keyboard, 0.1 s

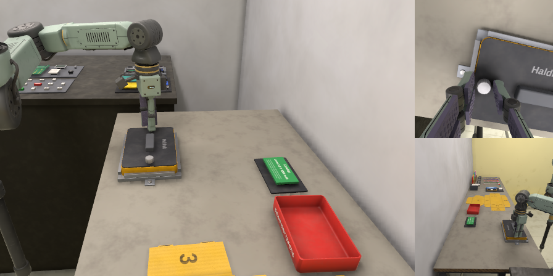R -151 398 827, 0 100 0, 34 0 -94, 26. Base. Camera 459, 2 47 88, 100 -3 0

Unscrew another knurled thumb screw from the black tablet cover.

> e9
